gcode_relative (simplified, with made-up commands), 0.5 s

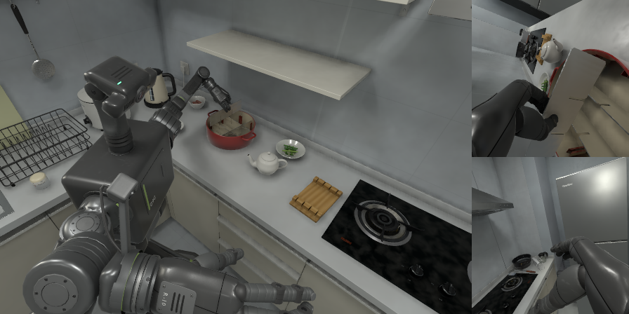R 408 -325 576, 67 54 -50, 74 -55 39, 96, tips 15 -12 123, 21 106 124, 4 106 125, -13 107 122, -28 104 102. L 139 745 162, 41 27 -87, -65 75 -8, 0, tips 17 -44 121, 21 -57 125, 5 -55 123, -9 -38 58, -21 -38 54. Base. Camera 385 -479 907, -11 74 -66, 98 17 3

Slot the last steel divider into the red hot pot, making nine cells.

T2 G91 G1 X-2.4 Y4.1 Z-19.9 A-2.7 B-1.4 C-3.4 S0.0
